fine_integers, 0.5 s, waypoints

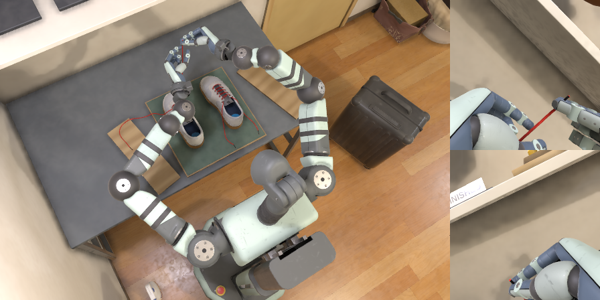R 634 -39 1245, 39 88 -26, 91 -41 0, 0, tips 10 35 106, 14 43 105, 5 37 57, -8 35 50. L 635 -36 1195, 53 -84 13, -85 -53 0, 7, tips 13 -25 104, 13 -54 105, 6 -37 62, -8 -34 56. Base. Camera -30 280 2260, 27 -23 -94, -51 -86 6
63378,-3936,124514,-17427,-11277,-13335,0,1032,3513,10552,1396,4279,10539,500,3734,5665,-848,3466,5023,63456,-3626,119548,14849,-8236,16935,741,1263,-2532,10443,1275,-5369,10511,563,-3697,6216,-826,-3354,5555,0,0,0

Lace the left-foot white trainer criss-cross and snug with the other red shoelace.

63424,-3862,124486,-17441,-11358,-13252,0,1345,4645,10224,1534,3409,10242,503,3737,5620,-850,3505,4993,63470,-3627,119538,14861,-8309,16884,13,1274,-3287,10446,1381,-4605,10519,561,-3697,6225,-828,-3353,5565,-9,27,2
